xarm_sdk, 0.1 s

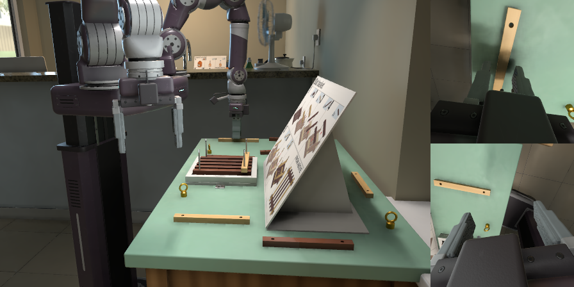R 304 -398 174, 1 0 -100, -82 -57 -1, 94. L 261 316 30, -1 -1 -100, 19 -98 0, 36. Base. Camera 647 -975 338, -34 91 -25, 94 34 -2
right.set_servo_cartesian([304.2, -398.1, 173.8, -179.7, -0.4, -55.0])
right.set_gripper_position(850)
left.set_servo_cartesian([261.2, 315.6, 30.1, 179.7, 0.6, 11.0])
left.set_gripper_position(324)
base.move(0.0, 0.0, 0.0)

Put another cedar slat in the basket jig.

right.set_servo_cartesian([304.0, -398.2, 173.7, -179.7, -0.4, -55.0])
left.set_servo_cartesian([262.4, 315.6, 16.9, 179.8, 0.2, 11.0])
base.move(0.1, 0.0, 0.0)
